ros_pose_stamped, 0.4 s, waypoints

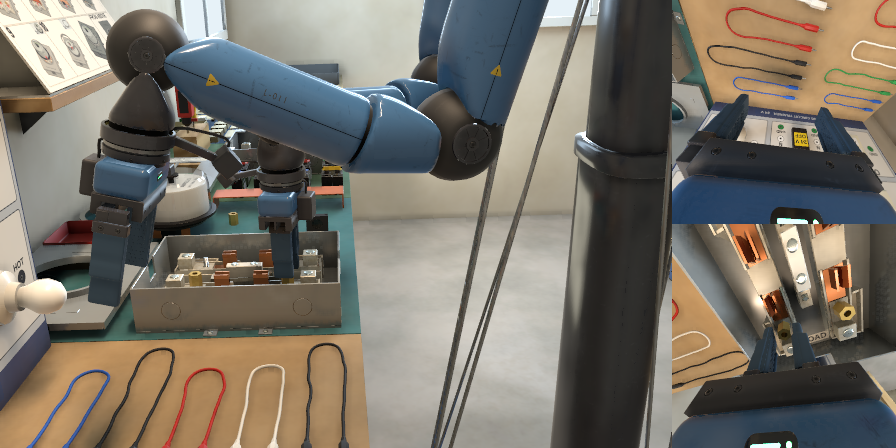R 381 11 75, 0 0 -100, -19 -98 0, 25. L 525 305 203, 24 5 -97, -1 100 5, 94. Base. Camera 303 926 475, 0 -94 -35, -100 1 -3
right_pose: {position: {x: 0.3813, y: 0.0106, z: 0.0746}, orientation: {x: -0.995, y: 0.095, z: -0.001, w: 0.001}}
right_gripper: {position: 0.0248}
left_pose: {position: {x: 0.5255, y: 0.3054, z: 0.2026}, orientation: {x: 0.000, y: 0.992, z: 0.025, w: 0.121}}
left_gripper: {position: 0.0940}
base: {forward: 0.0000, left: 0.0000, turn_left: 0.000}

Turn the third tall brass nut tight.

right_pose: {position: {x: 0.3815, y: 0.0107, z: 0.0743}, orientation: {x: -0.995, y: 0.095, z: -0.001, w: 0.001}}
right_gripper: {position: 0.0021}
left_pose: {position: {x: 0.5255, y: 0.3052, z: 0.2026}, orientation: {x: 0.000, y: 0.992, z: 0.025, w: 0.121}}
base: {forward: -0.0001, left: -0.0002, turn_left: 0.000}
